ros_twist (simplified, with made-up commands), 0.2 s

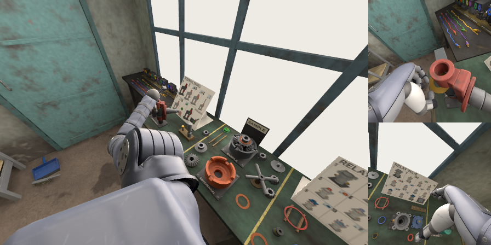R 500 -166 473, 0 0 -100, 100 0 0, 96, tips 15 -12 123, 21 106 124, 4 106 125, -13 107 122, -28 104 102. L 141 809 156, 18 11 -98, 51 -86 0, 10, tips 17 -29 106, 18 -64 107, 6 -43 74, -10 -40 66, -21 -39 59. Base. Head 68 43. Camera 81 77 694, 28 68 -68, 93 -38 0

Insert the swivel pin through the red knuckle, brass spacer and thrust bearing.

right_twist: {linear: {x: 0.000, y: 0.000, z: 0.000}, angular: {x: 0.00, y: 0.00, z: 0.00}}
right_gripper: {position: 0.096}
right_thumb: {thumb_x: 0.000, thumb_y: 0.000, thumb_z: 0.000}
right_index: {index_x: 0.000, index_y: 0.000, index_z: 0.000}
right_middle: {middle_x: 0.000, middle_y: 0.000, middle_z: 0.000}
right_ring: {ring_x: 0.000, ring_y: 0.000, ring_z: 0.000}
right_little: {little_x: 0.000, little_y: 0.000, little_z: 0.000}
left_twist: {linear: {x: 0.034, y: 0.018, z: 0.000}, angular: {x: 0.00, y: 0.00, z: 0.00}}
left_gripper: {position: 0.011}
left_thumb: {thumb_x: 0.000, thumb_y: 0.000, thumb_z: 0.000}
left_index: {index_x: 0.000, index_y: 0.000, index_z: 0.000}
left_middle: {middle_x: 0.000, middle_y: 0.000, middle_z: 0.000}
left_ring: {ring_x: 0.000, ring_y: 0.000, ring_z: 0.000}
left_little: {little_x: 0.000, little_y: 0.000, little_z: 0.000}
cmd_vel: {linear: {x: 0.000, y: 0.000}, angular: {z: 0.00}}
head: {pan: 0.00, tilt: 0.00}
